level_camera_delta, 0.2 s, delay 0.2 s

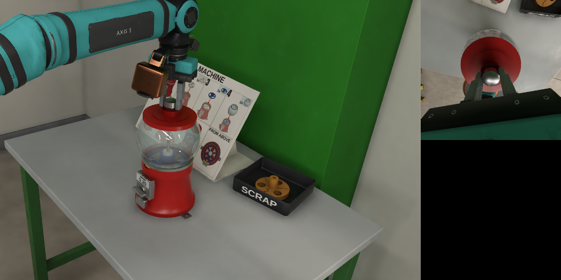R -54 478 1042, 0 100 0, 95 0 -32, 33. Camera 776, 5 48 87, 100 -9 0

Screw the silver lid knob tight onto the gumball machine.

R500499499500498500513
